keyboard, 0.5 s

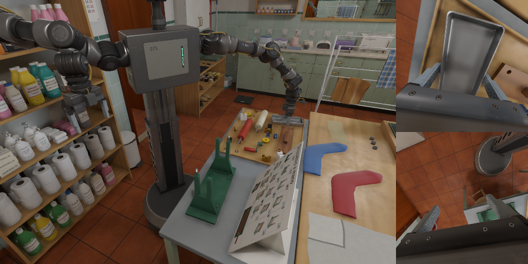R -393 382 661, 0 100 0, 51 0 86, 110. L 594 748 1260, 0 100 0, -24 0 -97, 96. Base. Camera 1614, -1 55 83, 100 3 0

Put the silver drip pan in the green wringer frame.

L> x13
